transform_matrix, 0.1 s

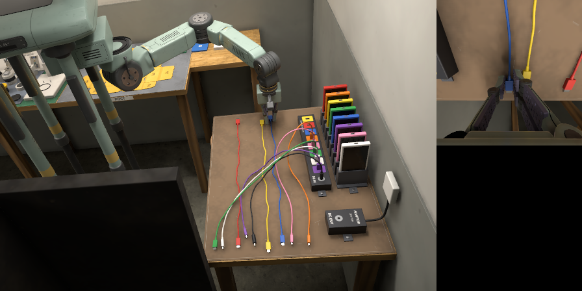R 717 -146 788, 3 12 -99, -97 26 0, 15. Base. Camera 403 -1226 1665, 7 75 -66, 97 -22 -15
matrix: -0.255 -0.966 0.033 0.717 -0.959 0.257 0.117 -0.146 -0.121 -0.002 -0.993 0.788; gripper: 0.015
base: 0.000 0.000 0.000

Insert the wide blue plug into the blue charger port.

matrix: -0.257 -0.967 -0.005 0.720 -0.966 0.257 -0.027 -0.155 0.027 -0.002 -1.000 0.813; gripper: 0.000
